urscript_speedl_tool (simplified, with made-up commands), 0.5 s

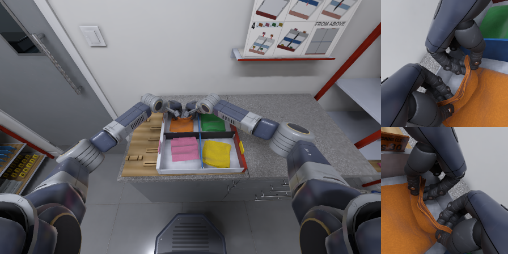R 5 596 534, -4 100 6, -52 -7 85, 1, tips 16 40 123, 23 57 125, 6 56 125, -10 43 56, -22 42 51. L -76 594 535, 4 100 6, -53 8 -84, 2, tips 16 -38 124, 24 -55 125, 7 -55 125, -11 -43 56, -22 -42 51. Base. Head 0 52. Camera 641, 0 79 61, 100 0 0

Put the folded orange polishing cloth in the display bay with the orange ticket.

right: speedl(in_tool([0.003, -0.002, -0.002, 0.00, 0.00, 0.00]), a=5)
right: rq_move(206)
right: set_thumb([-0.004, -0.047, 0.014])
right: set_index([0.003, 0.029, 0.008])
right: set_middle([0.001, 0.028, 0.007])
right: set_ring([0.000, -0.004, 0.018])
right: set_little([0.003, -0.005, 0.017])
left: speedl(in_tool([0.002, 0.004, -0.003, 0.00, 0.00, 0.00]), a=5)
left: rq_move(218)
left: set_thumb([-0.004, 0.042, 0.013])
left: set_index([0.004, -0.027, 0.008])
left: set_middle([0.001, -0.028, 0.008])
left: set_ring([0.000, 0.005, 0.019])
left: set_little([-0.001, 0.004, 0.011])
set_base([0.000, 0.000, 0.000])
set_head([0.00, 0.00])
